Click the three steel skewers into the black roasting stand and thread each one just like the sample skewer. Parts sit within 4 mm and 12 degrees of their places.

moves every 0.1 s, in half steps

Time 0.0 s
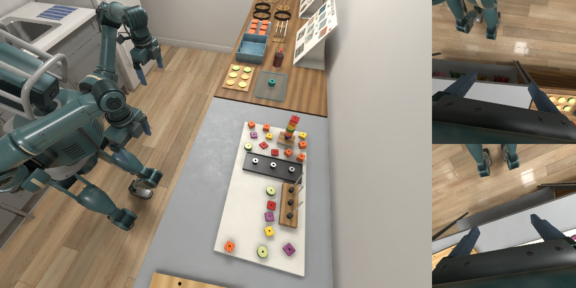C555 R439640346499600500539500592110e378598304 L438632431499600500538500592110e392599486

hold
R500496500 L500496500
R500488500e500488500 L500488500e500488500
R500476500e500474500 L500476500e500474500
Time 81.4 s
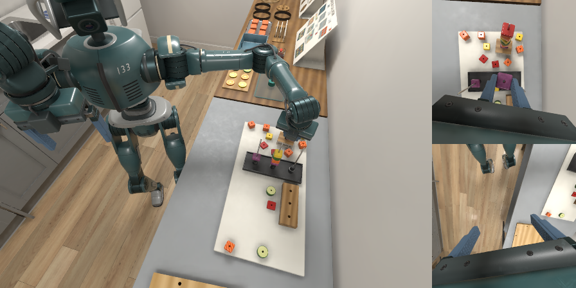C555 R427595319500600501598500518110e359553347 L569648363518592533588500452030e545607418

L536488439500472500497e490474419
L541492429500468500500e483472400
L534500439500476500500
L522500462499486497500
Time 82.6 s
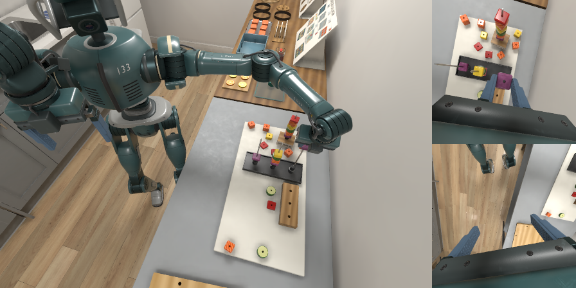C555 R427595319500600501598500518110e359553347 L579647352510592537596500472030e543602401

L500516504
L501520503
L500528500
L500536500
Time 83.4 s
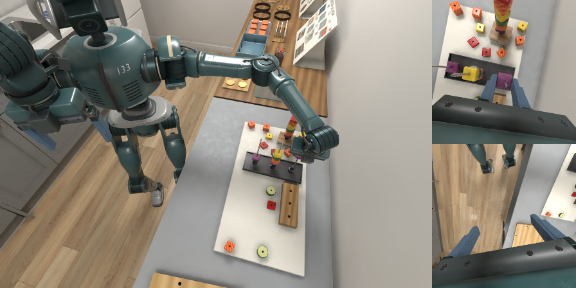C555 R427595319500600501598500518110e359553347 L579666354510592537596501472030e543608402

L501588498
L500582500
L500556500
L500526500500500500518
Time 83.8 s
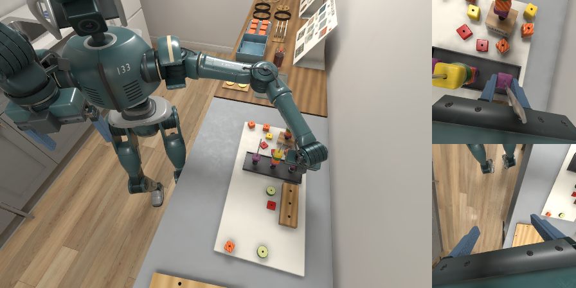C555 R427595319500600501598500518110e359553347 L579682354510592537596501472030e543612399

L500508500
hold
L500500500
hold
hold
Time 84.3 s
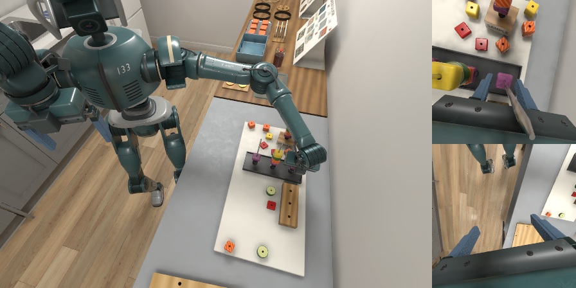C555 R427595319500600501598500518110e359553347 L579683354510592537596501472048e543613399

hold
L498476490
L494448480
L491420472
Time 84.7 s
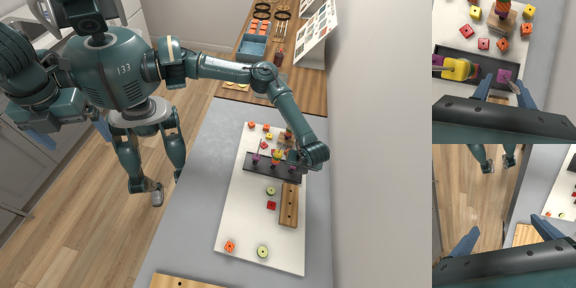C555 R427595319500600501598500518110e359553347 L578676351510592537596501472048e543611398

L493408473
L502404490e496466498
L515408516500500500500e502466514
L531428549500494500500
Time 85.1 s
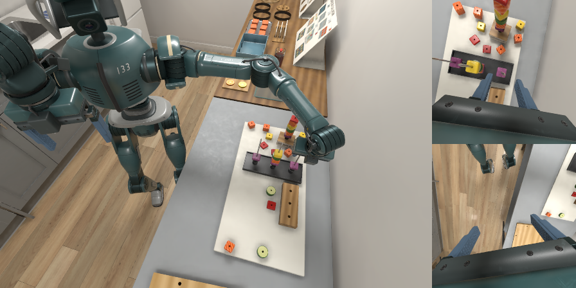C555 R427595318500600501598500518110e359552347 L579659350510592537596501472048e542605398

L542450572497488501486
L548472588496480500500
L549484590496472500500
L549500590496468500500
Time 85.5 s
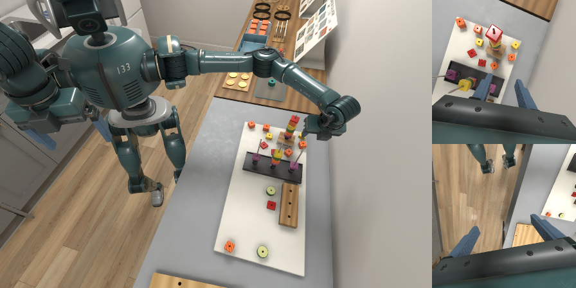C555 R427595319500600501598500518110e359553347 L588651366505593535599500486048e545605410

L548516588495468502500
L542544576496472500500
L532570560496480498500
L520592538498490499500
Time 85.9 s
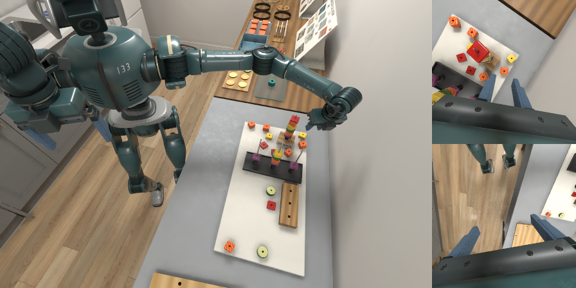C555 R427595319500600501598500518110e359552347 L597659382498595532600500505034e545608418

L511600518
L504602506
L500596500
L500574500
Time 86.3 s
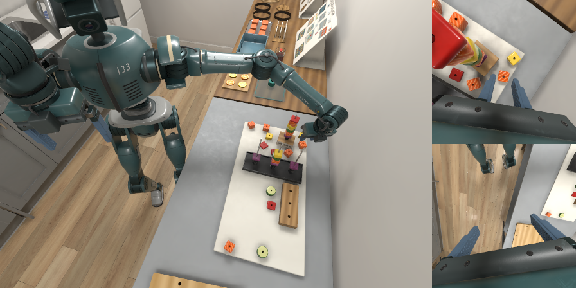C555 R427595319500600501598500518110e359552347 L598680385497595532600501506034e545612417

L500550500
L500526500
hold
hold
hold
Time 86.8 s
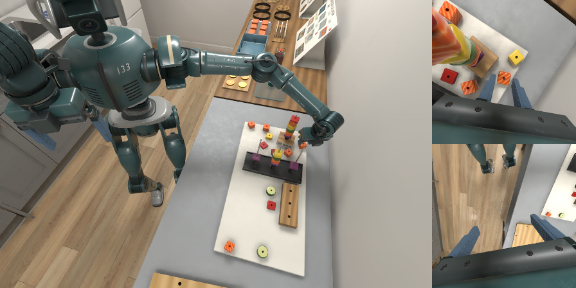C555 R427595319500600501598500518110e359552347 L598687385497595532600501506034e545613415

hold
L501504498500502500500
L501510498501504498500
L499520497
L498526499
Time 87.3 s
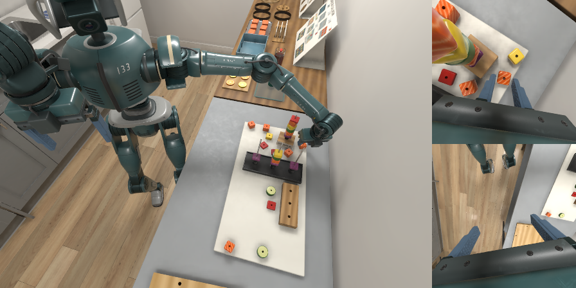C555 R427595319500600501598500518110e359552347 L598689385499595532600500505034e545614414

L500524500
L502518501
hold
L500504500
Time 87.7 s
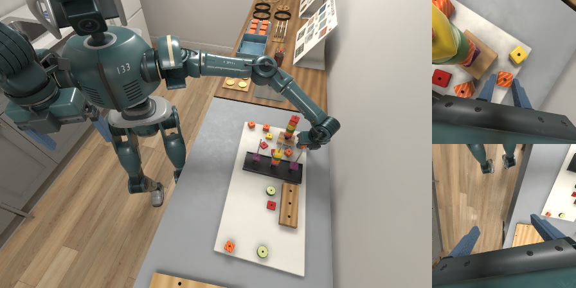C555 R427595319500600501598500518110e359552347 L598693385499595532600500505034e545615413

hold
L500500500500500500490
hold
hold
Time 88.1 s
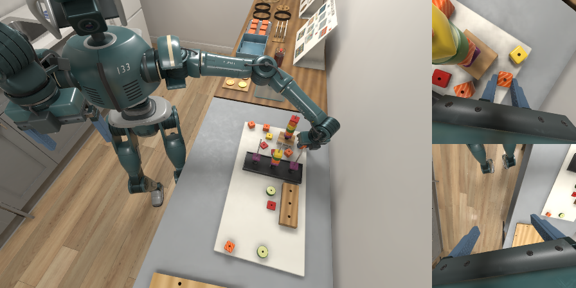C555 R427595319500600501598500518110e359552347 L598693385499595532600500505028e545615413

hold
L500494500
L500482500500500500496
L498464486500504500500
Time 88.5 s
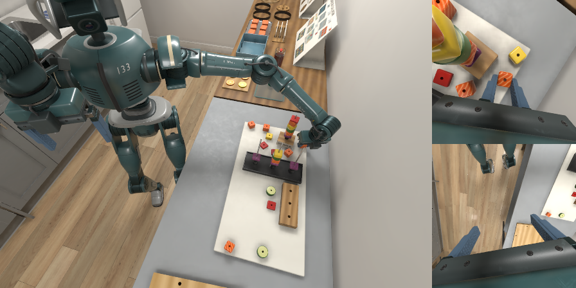C555 R427595319500600501598500518110e359552347 L598691384499595532600500504028e545615413

L496446461498512499500
L491428448500518500500
Re500502500 L483414451500524500500e499472497
L477404459500526500500
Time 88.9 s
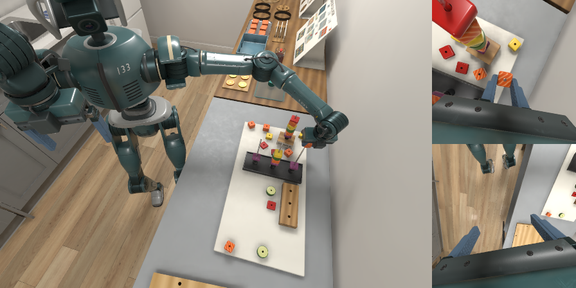C555 R427595318500600501598500518110e359553347 L596675374504595531599499490028e545611413

L474400466500526500500
L471400467502524501500
L469402466502520501500
L466406458502514501500
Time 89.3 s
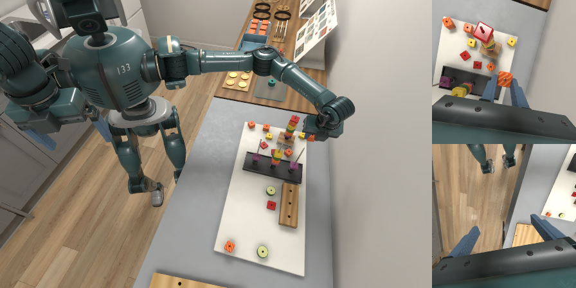C555 R427595319500600501598500518110e359553347 L590654367509595531597499475028e545606415

L463412450
L457436439
L453470429
L457496430
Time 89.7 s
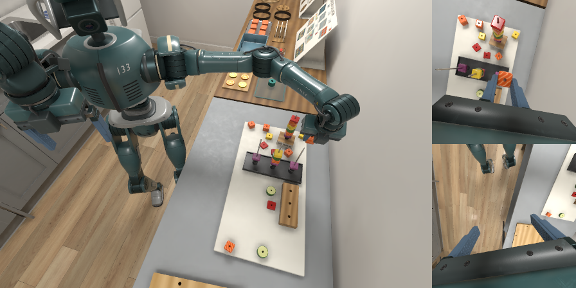C555 R427595319500600501598500518110e359553347 L581643354509595531596500473028e544602406

L468508444
L482510466
L491506485
hold
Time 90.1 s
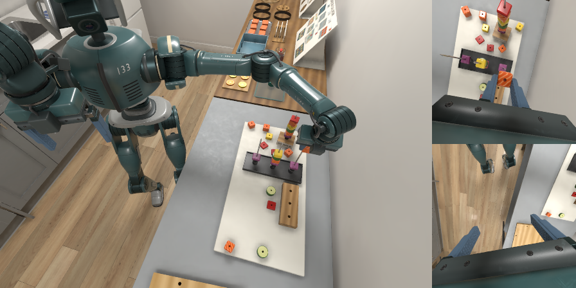C555 R427595319500600501598500518110e359553347 L578645348509595531596500473028e542601399

hold
hold
L506502516499502502500
L509506528499504502500
L507510527
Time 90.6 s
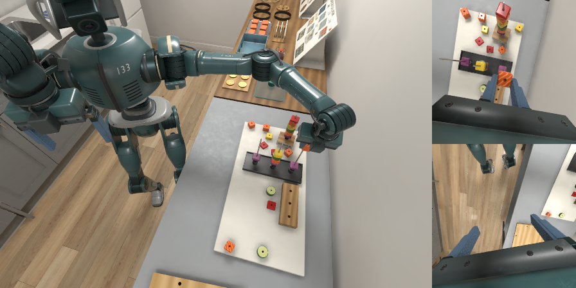C555 R427595318500600501598500518110e359553347 L578645351508595530596500472028e543602402

L502512514
L500516504
L502522501
L502528501
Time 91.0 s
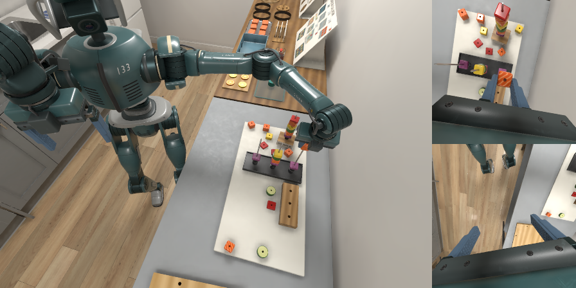C555 R427595318500600501598500518110e359553347 L579648352509595530596500471028e544603404

L500534500
L500550500e501506503
L500566500
L500574500
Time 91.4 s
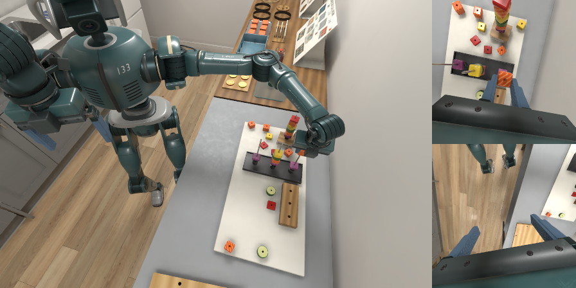C555 R427595319500600501598500518110e359553347 L579659352509595531596501471028e544605405

L500578500
L500578500
L500572500
L500550500
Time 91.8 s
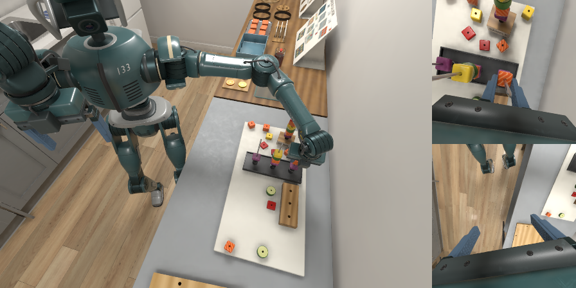C555 R427595319500600501598500518110e359553347 L579673353508595531596501471028e544609403

L500524500498500499518
L500508500
hold
hold
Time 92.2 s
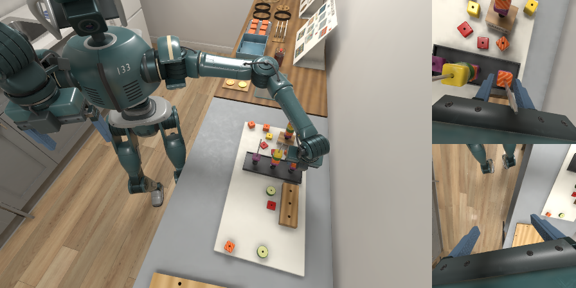C555 R427595319500600501598500518110e359553347 L579678353509595530596500471042e544610403

hold
hold
L491484481503508499500
L480472461503518499500
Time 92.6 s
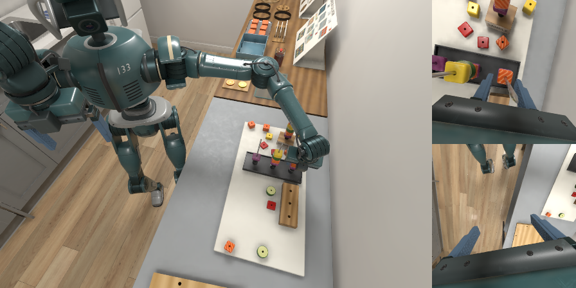C555 R427595319500600501598500518110e359553347 L578676350510595530595500468046e544610402

L459478444503528499500
L442498443505534498503
L433516448505538498500
L433526454503538497500
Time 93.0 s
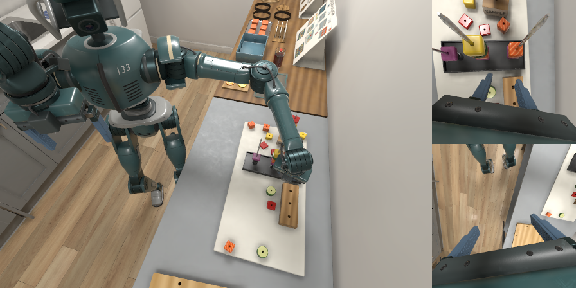C555 R427595318500600501598500518110e359553347 L566676339519594530584501446049e542609395

L434534457503536497500e488500473
L438542461503532497500e487504466
L459544475503526499500e490508474
L483542490501518498500
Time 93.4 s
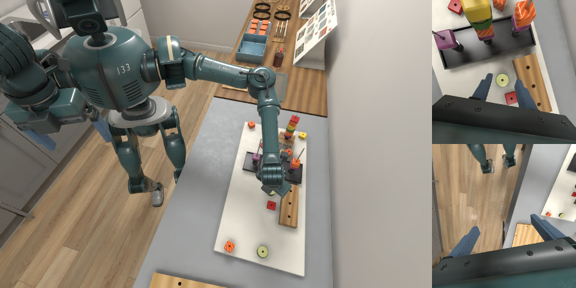C555 R427595318500600501598500518110e359553347 L556685332527593527570501429049e540610389

L497524497
L500510500500502500500
hold
hold
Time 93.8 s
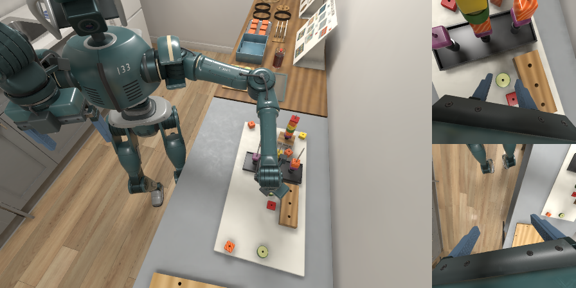C555 R427595319500600501598500518110e359553347 L556687332528592526569500428049e539611389

L498522499
L498544499
L498544499
L500528500
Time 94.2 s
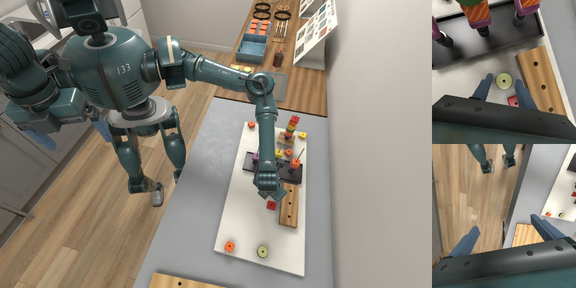C555 R427595318500600501598500518110e359553347 L555694332527592527569500428049e538614387

L499514502
hold
hold
L500500500500500500481
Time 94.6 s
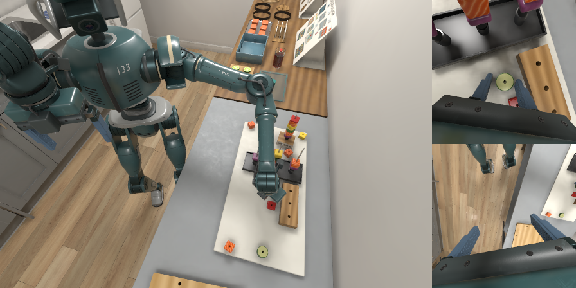C555 R427595319500600501598500518110e359553347 L555695332527592526569500428049e538614387

hold
hold
hold
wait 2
L500498500500500500496
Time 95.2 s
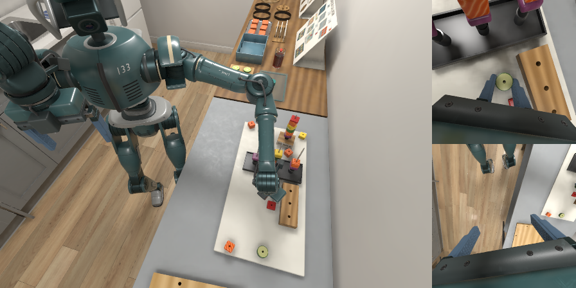C555 R427595319500600501598500518110e359553347 L555695332527592526569500428033e538614387

L500488500
L502472501500498500500
L507446503500492500500
L514424508502482501500
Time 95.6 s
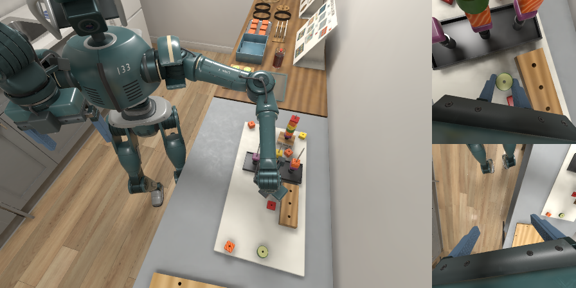C555 R427595319500600501598500518110e359553347 L556690332527592527571500429033e539612388

L521410516500476500500
L531406523500472500500
L536406527500470500500
L538406528502470501500
